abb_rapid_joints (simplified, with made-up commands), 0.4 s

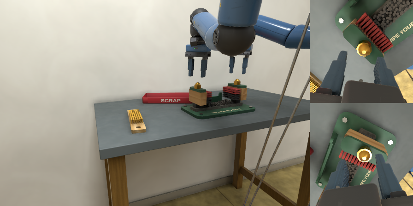R joints -16 9 105 -1 -111 70, 476 -109 997, 6 0 -100, -81 -58 -5, 45. L joints -15 9 106 -1 -112 -39, 473 111 997, 5 1 -100, -81 -58 -4, 46. Torso joints 812. Base. Camera -257 553 1083, 92 -31 -25, -33 -94 -3
T_ROB_R: MoveAbsJ [-15.5,9.0,105.3,-0.8,-111.1,69.5], v10, fine, tool0;
T_ROB_R: g_MoveTo 45.0;
T_ROB_L: MoveAbsJ [-15.4,8.7,105.7,-1.2,-111.7,-39.4], v10, fine, tool0;
T_ROB_L: g_MoveTo 45.6;
Set_torso [811.6];
Set_base [0.0,0.0,0.0];

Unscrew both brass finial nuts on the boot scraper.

T_ROB_R: MoveAbsJ [-15.5,8.6,105.7,-0.8,-111.2,70.3], v10, fine, tool0;
T_ROB_L: MoveAbsJ [-16.1,8.9,105.4,-0.8,-111.4,-39.4], v20, fine, tool0;
Set_base [-0.1,-0.2,0.0];
